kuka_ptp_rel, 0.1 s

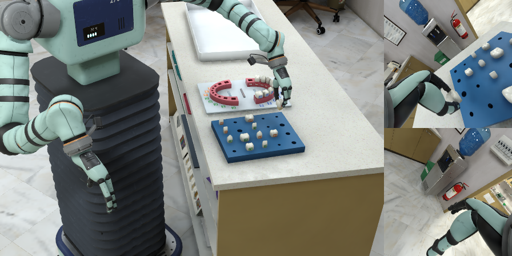R joints 20 23 1 116 57 -115 52, 476 -277 206, -1 0 -100, 100 0 -1, 81, tips 13 -10 103, 18 89 104, 3 90 105. L joints -18 63 3 103 80 -49 3, 350 481 100, 0 0 -100, -98 20 0, 14, tips 13 -20 104, 13 -55 106, 5 -37 55. Torso joints 319. Base. Camera 1292 -669 999, -64 52 -57, 63 77 0

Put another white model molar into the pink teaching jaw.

R: PTP_REL {A1 0.08, A2 0.00, A3 -0.01, A4 -0.09, A5 0.00, A6 -0.01, A7 0.00}
L: PTP_REL {A1 -2.85, A2 -3.67, A3 3.09, A4 3.40, A5 -7.87, A6 -3.98, A7 11.93}
L: GRIP(0.0)
